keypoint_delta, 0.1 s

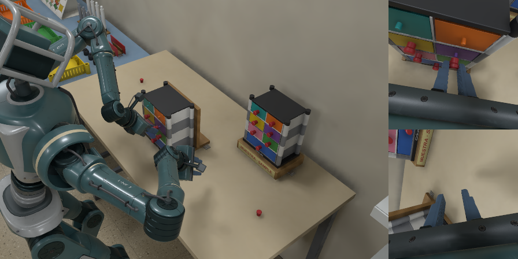R 30 987 924, 48 73 50, -6 59 -80, 31. L -137 951 1081, 55 72 41, 59 0 -80, 16. Base. Camera 1088, 1 66 75, 100 -2 0

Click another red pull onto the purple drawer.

L506500505490500513510500487
